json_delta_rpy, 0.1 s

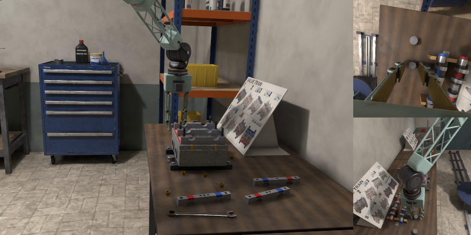R 731 -730 42, 0 0 -100, 1 -100 0, 48. Base. Camera -716 -543 427, 96 -13 -23, -12 -99 3

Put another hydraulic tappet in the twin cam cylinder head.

{"arm": {"grip": 0.10}}
